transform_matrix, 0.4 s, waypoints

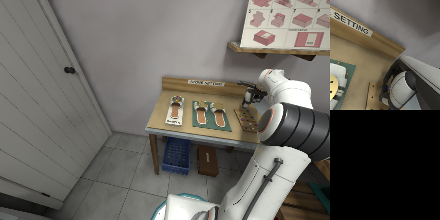R 735 -268 886, 0 0 -100, 92 -39 0, 0, tips 24 50 155, 26 78 157, 9 62 96, -14 58 85, -31 57 77. Base. Camera 26 170 1364, 76 14 -64, 18 -98 0
matrix: 0.393 0.920 0.000 0.735 0.920 -0.393 0.001 -0.268 0.001 0.000 -1.000 0.886; gripper: 0.000; thumb: 0.024 0.050 0.155; index: 0.026 0.078 0.157; middle: 0.009 0.062 0.096; ring: -0.014 0.058 0.085; little: -0.031 0.057 0.077
base: 0.000 0.000 0.000

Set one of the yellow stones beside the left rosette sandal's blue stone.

matrix: 0.392 0.920 -0.002 0.720 0.920 -0.392 0.000 -0.193 0.000 -0.002 -1.000 0.919; thumb: 0.024 0.053 0.154; index: 0.026 0.075 0.156; middle: 0.009 0.062 0.095; ring: -0.015 0.058 0.086; little: -0.030 0.057 0.078
